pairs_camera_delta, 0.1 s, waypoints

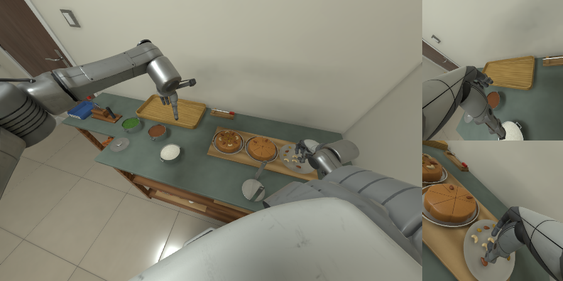R 451 82 731, 0 62 79, 6 -79 62, 7, tips 17 34 122, 18 68 124, 7 47 80, -11 44 71. L -173 -146 648, 0 63 78, 46 69 -56, 104, tips 9 10 133, 25 -112 135, 7 -113 135, -11 -113 131. Base. Camera 1504, 0 -63 -78

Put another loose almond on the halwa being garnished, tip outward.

R: position x=+25 y=+24 z=-10 rotation rx=+0.0 ry=+7.9 rz=+9.0 thumb thumb_x=+1 thumb_y=+1 thumb_z=+0 index index_x=+0 index_y=+0 index_z=+0 middle middle_x=+0 middle_y=+0 middle_z=+0 ring ring_x=+0 ring_y=+0 ring_z=-1 | L: position x=+0 y=-1 z=+0 rotation rx=+0.1 ry=+0.0 rz=+0.0 | base forward=+0 left=+0 turn_left=+0.0
